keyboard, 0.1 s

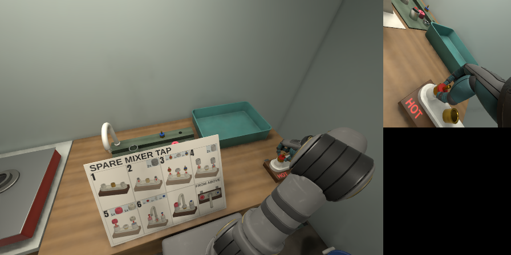R 383 549 414, 0 100 -1, -50 0 87, 11, tips 14 23 104, 13 54 105, 5 38 52. Base. Camera 657, 0 68 73, 100 0 0

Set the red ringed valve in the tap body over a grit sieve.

> f2 x11
